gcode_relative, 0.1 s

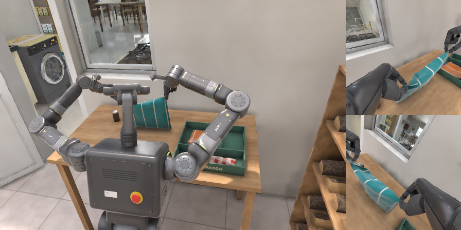R 539 -45 1009, 7 20 -98, 95 29 12, 0, tips 14 42 123, 17 53 125, 7 45 63, -10 43 56, -22 42 51. L 540 218 976, -12 -56 -82, -95 31 -8, 0, tips 15 -42 123, 17 -53 124, 7 -45 63, -10 -43 56, -22 -42 51. Base. Camera -551 -347 1605, 82 21 -53, 20 -98 -6

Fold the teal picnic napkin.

T1 G91 G1 X-8.9 Y-0.1 Z-8.6 A-0.2 B0.6 C1.1 S0.0
T2 G91 G1 X-8.9 Y-0.2 Z-8.8 A0.3 B0.1 C0.0 S0.4
